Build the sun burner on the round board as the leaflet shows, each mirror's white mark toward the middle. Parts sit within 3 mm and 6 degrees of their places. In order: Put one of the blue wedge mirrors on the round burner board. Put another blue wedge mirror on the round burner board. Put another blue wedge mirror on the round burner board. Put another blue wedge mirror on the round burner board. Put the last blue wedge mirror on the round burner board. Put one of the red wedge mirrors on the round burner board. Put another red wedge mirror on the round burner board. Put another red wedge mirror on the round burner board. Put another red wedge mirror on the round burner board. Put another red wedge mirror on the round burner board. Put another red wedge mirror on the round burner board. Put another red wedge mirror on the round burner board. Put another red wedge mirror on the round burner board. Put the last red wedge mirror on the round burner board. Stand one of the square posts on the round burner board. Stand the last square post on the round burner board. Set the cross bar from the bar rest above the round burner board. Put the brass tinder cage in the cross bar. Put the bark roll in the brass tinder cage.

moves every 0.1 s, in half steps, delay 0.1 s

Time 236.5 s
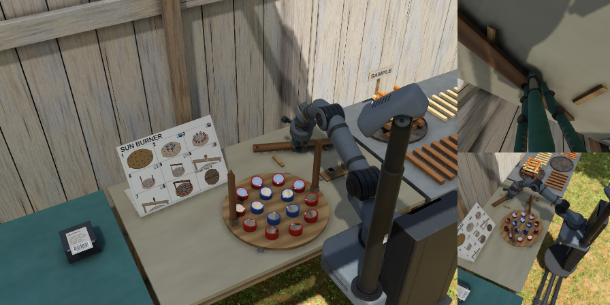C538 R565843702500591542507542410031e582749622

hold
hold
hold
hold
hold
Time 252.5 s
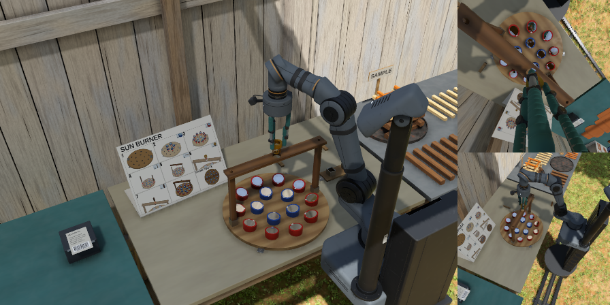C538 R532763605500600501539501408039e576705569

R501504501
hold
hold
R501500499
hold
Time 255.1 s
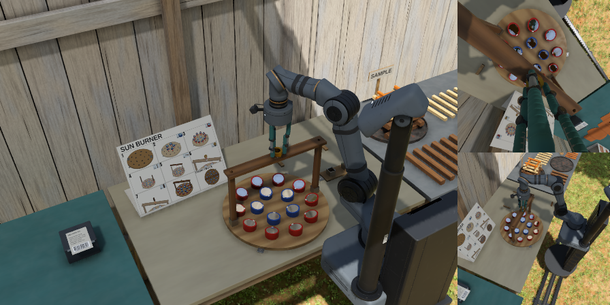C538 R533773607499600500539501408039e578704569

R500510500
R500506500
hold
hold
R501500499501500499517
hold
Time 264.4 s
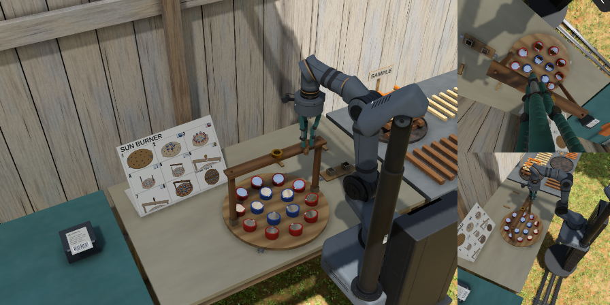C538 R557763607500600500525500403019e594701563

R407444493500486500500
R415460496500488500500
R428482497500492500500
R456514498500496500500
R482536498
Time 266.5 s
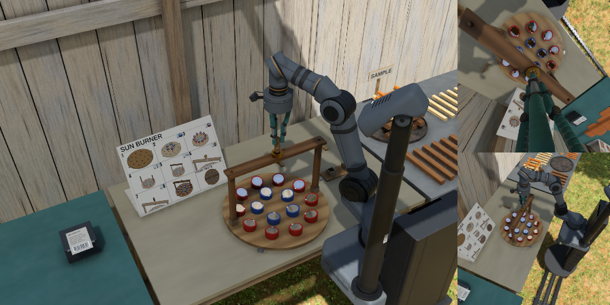C538 R533760606500600501536501407019e576706571

R500512500
R500510500
R500510500
R500510500
R500510500
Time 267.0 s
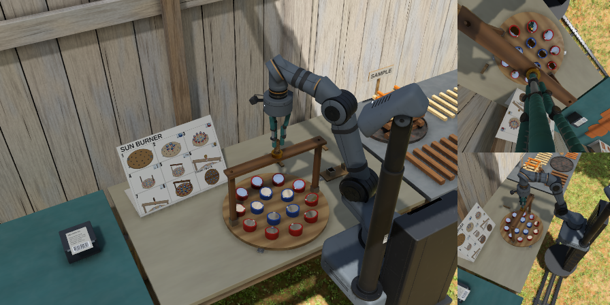C538 R533763606500600501536501407019e577705571

R500508500
R499508499
R499510499
R499512499
R500510500
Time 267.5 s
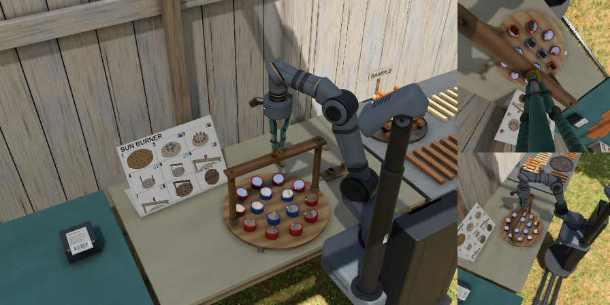C538 R532766606500600501536501407019e578705571

R501510499
R500510500
R500510500
R500510500
R500510500
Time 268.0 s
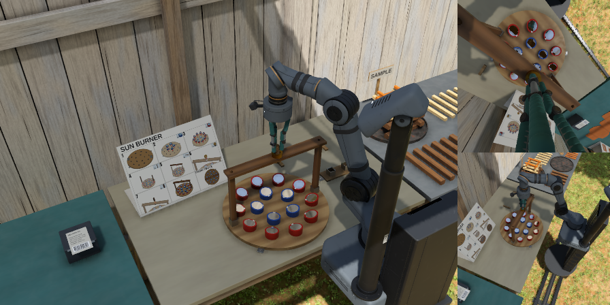C538 R532769606500600501536501407019e578705571

R500510500
R500510500
R500510500
hold
hold
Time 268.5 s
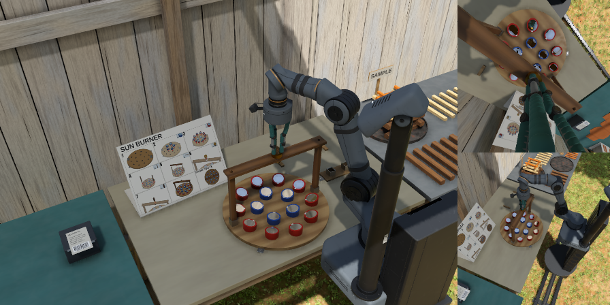C538 R532771606500600501536501407019e579705570

R500500500
hold
hold
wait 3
R500500500500500500515
hold
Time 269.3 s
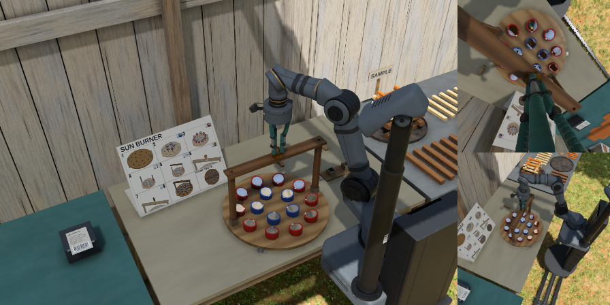C538 R533771606500600501536501407019e579705570

hold
hold
hold
hold
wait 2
R500482500
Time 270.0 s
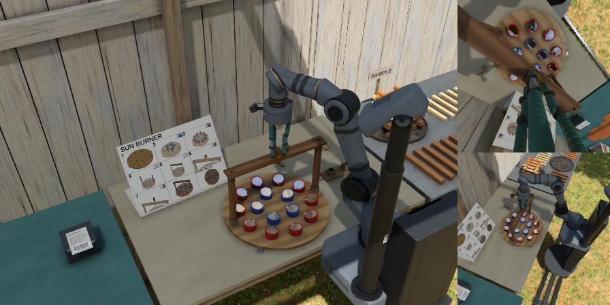C538 R533771606500600501536501407034e579705570

R499462496500500500504
R496450476
R494450453500500500514
R490460429
R487472412499498499523
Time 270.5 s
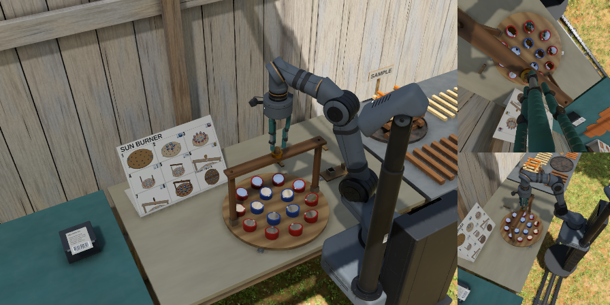C538 R532761601499600501536501407034e578704568

R486480402
R486484402499500499522
R487484406
R489484414499500499508
R490488432
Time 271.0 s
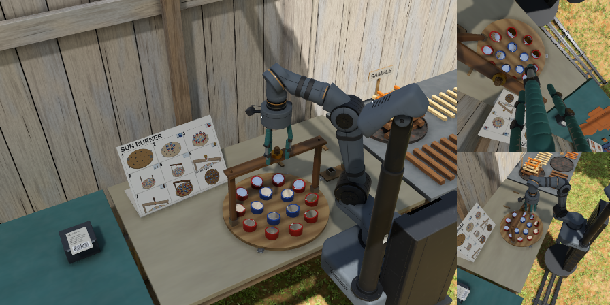C538 R529755576499600501536501407066e581701556

R494492453
R498496477
hold
hold
hold
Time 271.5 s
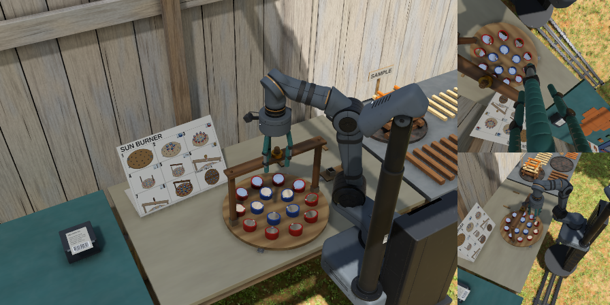C538 R527753565500600501536501407069e580701552

hold
hold
hold
hold
hold
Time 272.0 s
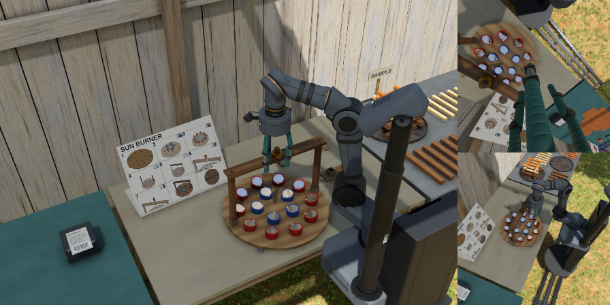C538 R527753565500600500536500407069e580701552

hold
hold
hold
hold
hold
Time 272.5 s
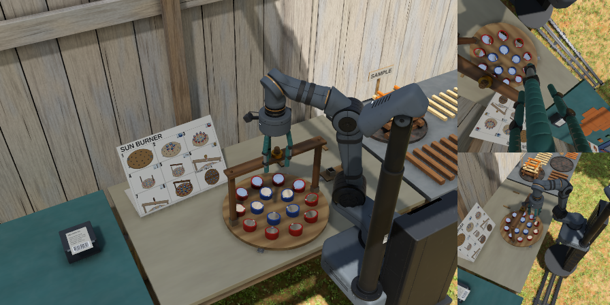C538 R527753565500600500536500407069e580701552

done
